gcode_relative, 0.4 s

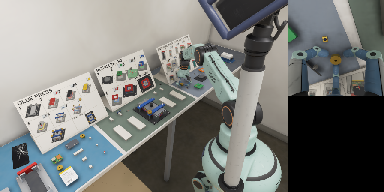R 479 -456 1, 0 0 -100, 90 43 0, 42, tips 0 -29 133, 25 15 132, -25 14 133. Base. Camera -95 710 839, 51 -62 -59, -78 -63 -1

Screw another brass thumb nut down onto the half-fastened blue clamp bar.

G91 G1 X0.0 Y0.0 Z0.0 A0.0 B0.0 C0.0 S26.6
M100 (thumb) 0.0 4.4 0.0
M100 (index) -5.0 -2.7 0.1
M100 (middle) 5.2 -3.6 0.1
